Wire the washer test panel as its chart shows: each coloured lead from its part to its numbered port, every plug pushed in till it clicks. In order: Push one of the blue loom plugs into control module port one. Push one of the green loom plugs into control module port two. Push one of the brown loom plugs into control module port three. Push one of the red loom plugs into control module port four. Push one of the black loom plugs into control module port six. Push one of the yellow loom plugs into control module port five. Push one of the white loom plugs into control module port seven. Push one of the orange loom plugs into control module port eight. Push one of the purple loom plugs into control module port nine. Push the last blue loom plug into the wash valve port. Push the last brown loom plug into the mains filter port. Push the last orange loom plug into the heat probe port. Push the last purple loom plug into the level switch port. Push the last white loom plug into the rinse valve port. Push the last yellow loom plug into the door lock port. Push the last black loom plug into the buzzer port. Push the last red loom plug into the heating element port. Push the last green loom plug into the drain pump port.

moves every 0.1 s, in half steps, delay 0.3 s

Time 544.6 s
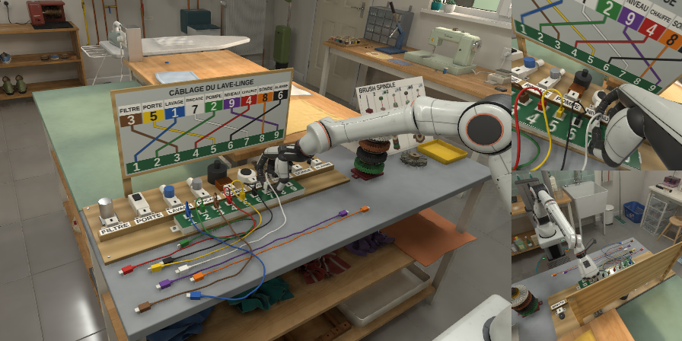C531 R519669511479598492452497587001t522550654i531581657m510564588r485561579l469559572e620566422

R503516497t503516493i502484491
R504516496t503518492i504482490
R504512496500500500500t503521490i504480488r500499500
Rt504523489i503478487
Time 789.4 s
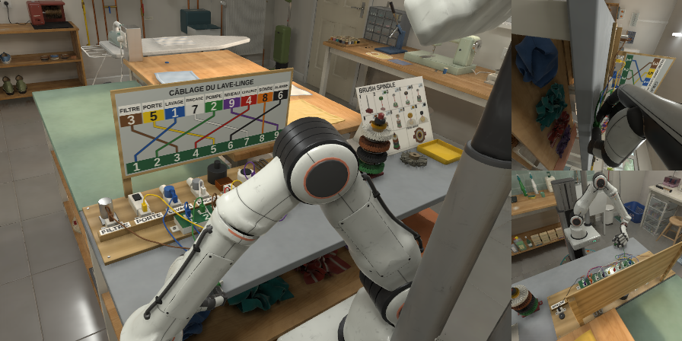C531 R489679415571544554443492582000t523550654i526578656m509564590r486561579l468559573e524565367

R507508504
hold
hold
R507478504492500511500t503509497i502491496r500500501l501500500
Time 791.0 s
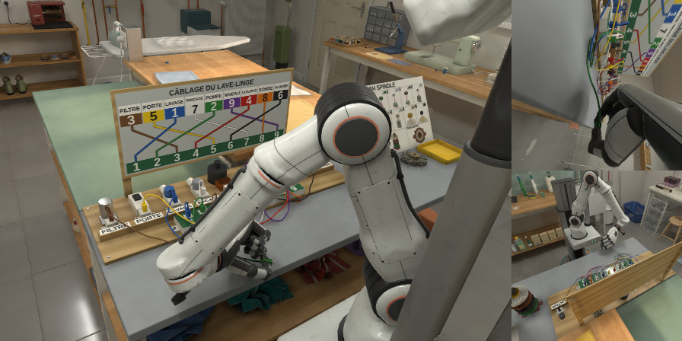C531 R523671429582556512491493599000t523551654i527578657m509564589r486561580l468559572e542553383

R541476581510534521500
R497466578515530528500
R459456577522526535500
R436450577525524538500
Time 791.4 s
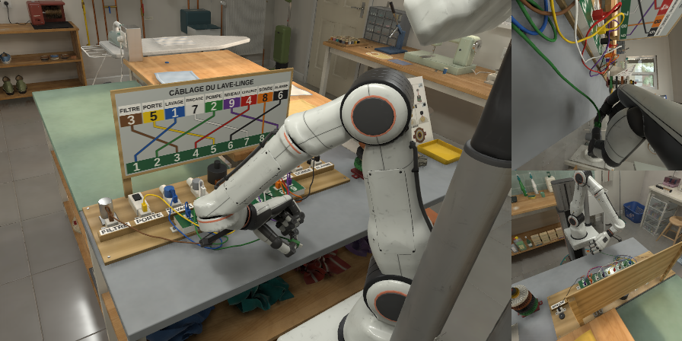C531 R540669446573567485525494597000t523551655i527578657m509564589r486561580l468559572e553549392

R432450576525522541500
R429450576525522541500
R429452576526524542500
R428462577527524541500
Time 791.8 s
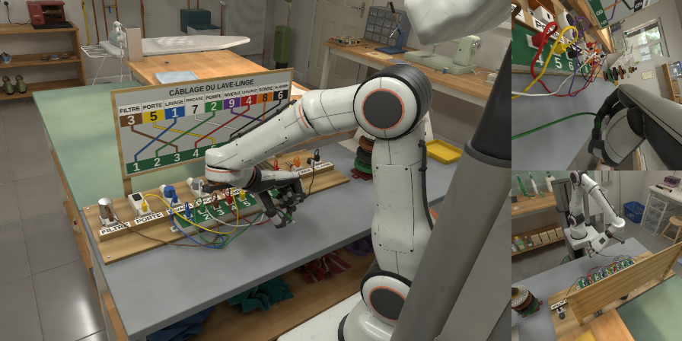C531 R535662460553582480546492589000t523551655i527578657m509564589r486561580l468559572e559548394

R428474577530524538500
R422486577534526536500
R420496576534528533500
R430510569529522528500
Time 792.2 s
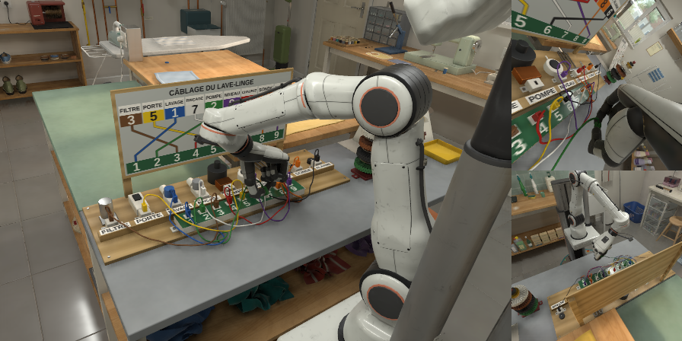C531 R515652480519598492566494575000t523551655i527578657m509564589r486561580l468559572e558549397

R443524562523516522500
R457542553514510514500
R469552540507502507500
R485540524
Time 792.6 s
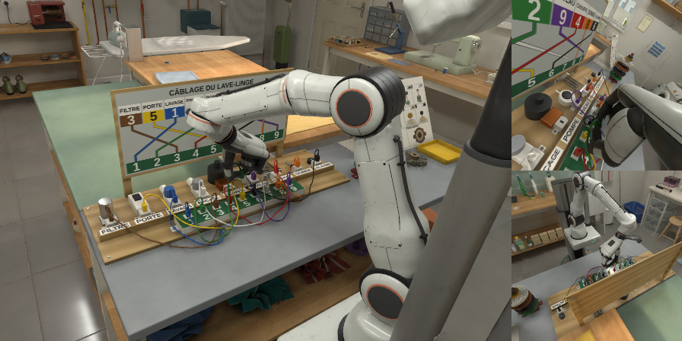C531 R497652498496599513580495559000t523551655i527578657m509564589r486561580l468559572e550553404

hold
hold
Rt505523488i504478486r499500499l501501499
R501500499t504519491i503482489m500500498r499501497l500501498
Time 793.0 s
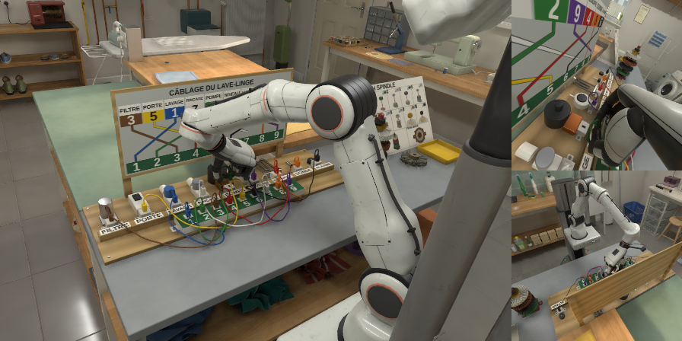C531 R489661507491598520583497555000t523551655i527578657m509564589r486561580l468559572e543558411

R501500499t503514493i502486492m500501497l500501498
R501500499t503512495i501488494m500500499r500501499
Rm500500501l501500501
hold
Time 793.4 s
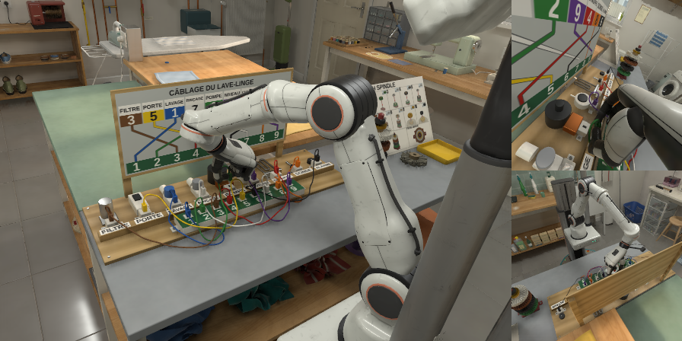C531 R489661507490597520583497556000t523551655i527578657m509564588r485561579l468560571e543558410

Rr500500501
hold
hold
hold
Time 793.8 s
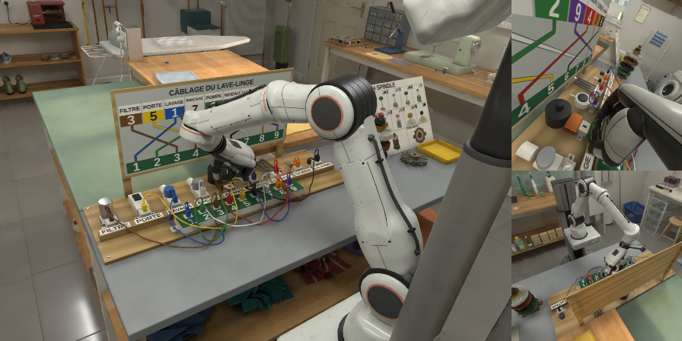C531 R489661507490597520583497556000t522551655i526578657m509565588r486562579l468560571e543558410

hold
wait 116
R500510514501508504500
R498520528504514507500
R496526533506516508500t504514494i503487493m500499501l501499501
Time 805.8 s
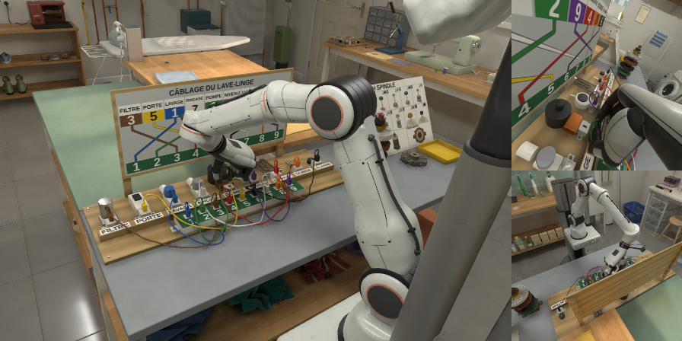C531 R489661507490597520583497556000t523551655i526578657m509565588r486562579l468560571e543558410

R498522528504514510500t503517492i503484491r500499500
R500516517503508506500t504519491i504482489
R503514508503504503500t504522489i504480487
R503510503t504521490i504480488
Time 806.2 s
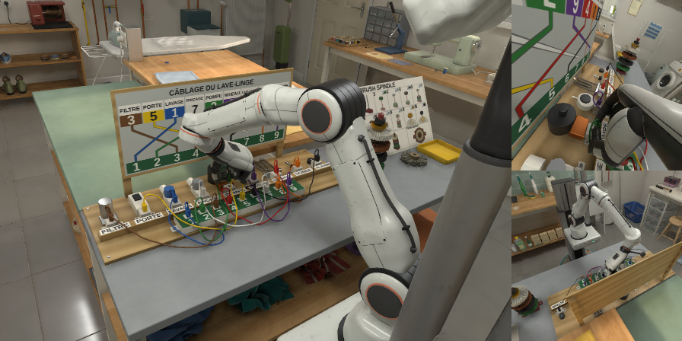C531 R487666513487596524588500547000t523551655i527578657m509564588r486562579l469559572e540561414

R506508500t504517492i503484491m500501499r499501499l500501500
R503506500t504519491i503482489
R500506500t505522489i505479487m500500501
R501506499t505524487i505477485m500500501
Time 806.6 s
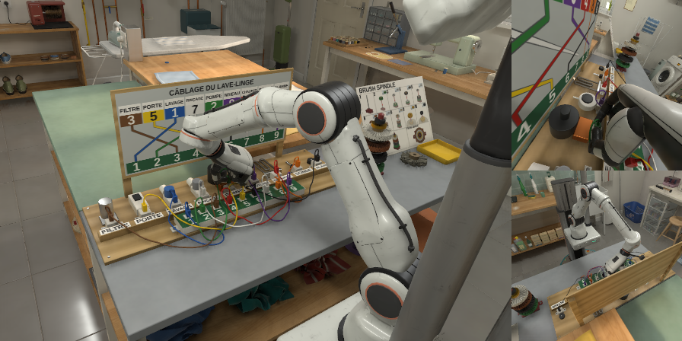C531 R487668515486596526590501545000t522551655i526578657m509564589r486561579l469559572e538563417

R503506497t506526486i505475484
R503506494t506526486
hold
hold
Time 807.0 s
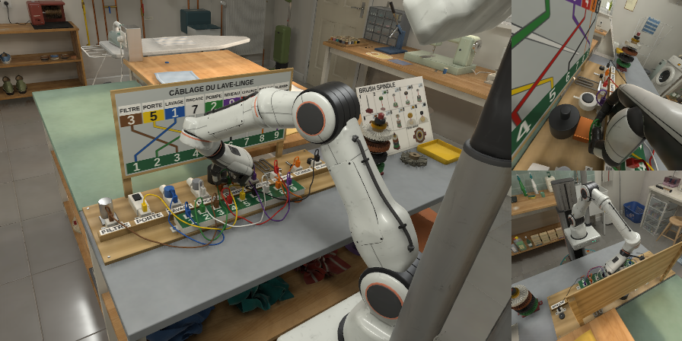C531 R488669516486596526589501545000t522551655i526578657m509564589r485562579l468560572e538564417

R503506497t505524487i505476485
R504506499500500500500t505520490i504480488l501500500
R504506496497500497500t504516493i503484491
R503504494496500496500t504513494i502486492
R503504494494500494500t503512495i502488493
